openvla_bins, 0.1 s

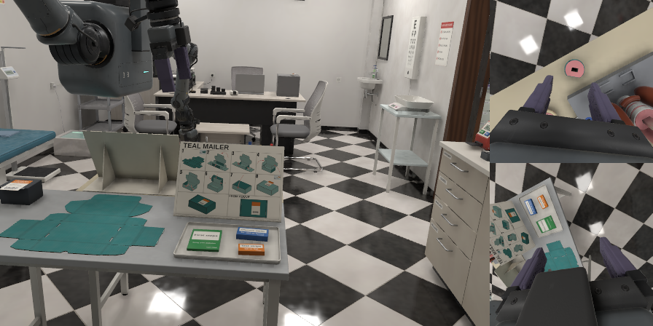R -155 -189 970, 13 89 43, -22 45 -87, 94. L -279 -65 2264, 14 88 46, 75 21 -63, 61. Base. Camera 681, 4 -96 -28

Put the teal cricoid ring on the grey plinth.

128 128 128 128 128 128 255 129 133 130 129 129 127 165 128 128 128
